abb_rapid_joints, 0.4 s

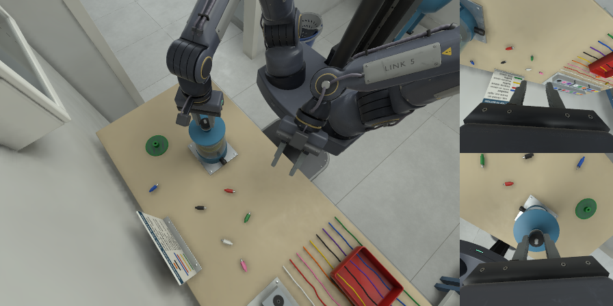R joints -34 33 -15 83 -11 72 164, 483 -76 208, 0 0 -100, 65 -76 0, 31. L joints -28 5 5 131 -69 52 97, 401 166 207, 60 23 -77, -36 93 0, 41. Torso joints 515. Base. Camera 619 238 746, -22 -33 -92, -79 62 -3
T_ROB_R: MoveAbsJ [-33.9,33.1,-14.7,83.3,-11.3,72.3,164.5], vmax, fine, tool0;
T_ROB_R: g_MoveTo 30.7;
T_ROB_L: MoveAbsJ [-27.9,4.8,5.4,130.9,-69.4,51.7,97.4], vmax, fine, tool0;
T_ROB_L: g_MoveTo 40.5;
Set_torso [515.3];
Set_base [0.0,0.0,0.0];

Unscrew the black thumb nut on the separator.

T_ROB_R: MoveAbsJ [-29.2,32.3,-7.6,83.7,-15.2,72.7,132.2], vmax, fine, tool0;
T_ROB_R: g_MoveTo 0.2;
